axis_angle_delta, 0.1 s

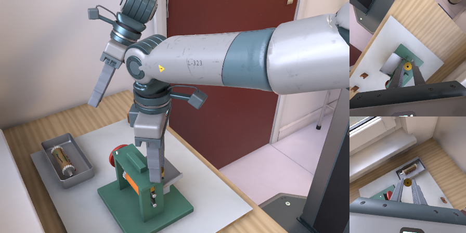R 642 -353 978, 50 -10 -86, -54 -81 -22, 27. L 614 -92 925, 0 0 -100, 65 76 0, 27. Base. Camera 853 365 1428, -43 -69 -58, -84 53 -1

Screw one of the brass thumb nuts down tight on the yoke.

right position: 0.0 0.0 0.0; gripper: 2.2
left position: 0.0 0.2 0.0; rotation: 0.00 0.00 1.00 17.8; gripper: 3.7
base: 0.0 0.0 0.0
